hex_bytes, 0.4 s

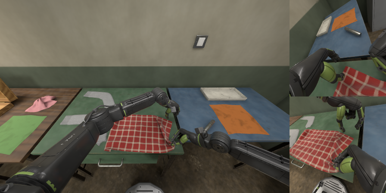R 155 550 240, -70 68 -21, -6 23 97, 0, tips 15 38 125, 23 49 125, 7 48 126, -10 43 56, -22 41 51. L 176 516 400, 3 100 -7, -90 0 -44, 48, tips 15 -15 124, 24 -78 125, 6 -78 125, -10 -41 66, -21 -39 60. Base. Head 0 41. Camera 1411, 0 66 75, 100 0 0

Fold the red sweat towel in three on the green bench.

8007FB803800800800FF380080080080080080080080080080080080080080080080E80A86C800800800803800800800800800800800800800800800800800800800800800800800800
